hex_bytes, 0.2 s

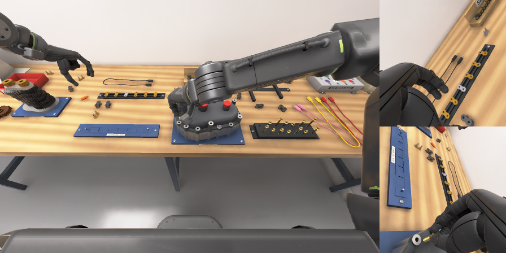R -33 343 316, 2 99 14, -77 -8 64, 0, tips 12 33 104, 20 45 105, 6 46 105, -9 36 47, -18 35 42. L -360 279 416, 1 100 0, -39 0 -92, 46, tips 13 -10 104, 20 -69 105, 5 -68 105, -8 -34 55, -18 -32 50. Base. Head 0 53. Camera 1350, 0 80 60, 100 0 0

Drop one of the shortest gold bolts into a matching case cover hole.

825814849800800800FFF8008008008008008008008008008008008008008008008008008008008008006CE800800800800800800800800800800800800800800800800800800800800
